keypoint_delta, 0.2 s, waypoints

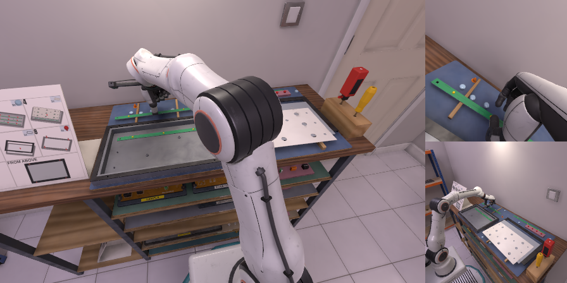R -251 494 681, -2 100 6, -21 -6 98, 11, tips 24 44 155, 25 89 157, 9 62 106, -14 57 94, -30 56 85. Base. Head -11 46. Camera 538, 0 72 70, 100 0 0

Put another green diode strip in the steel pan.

R501521501502500497504502489t500500500i500500500m500500500r500500500l500500499 E502498
